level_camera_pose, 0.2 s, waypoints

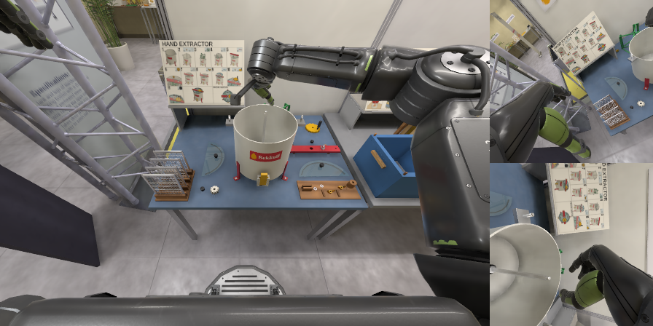R 78 298 543, 51 81 31, -51 -1 86, 22, tips 15 21 124, 15 72 125, 7 43 74, -10 40 66, -22 39 59. L -361 84 294, 0 100 0, 0 0 -100, 96, tips 15 12 123, 21 -106 124, 4 -106 125, -13 -107 122, -28 -104 102. Base. Camera 1396, 0 77 64, 100 0 0
R519574386551581531449499586022t500500500i500500500m500500500r500500500l500500500 L410521323500600500500500400096t500500500i500500500m500500500r500500500l500500500 B500500500

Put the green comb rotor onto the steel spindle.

R519574385551581531449499586022t500499500m500501500r500500499 L409521323500600500500500400096 B503497502
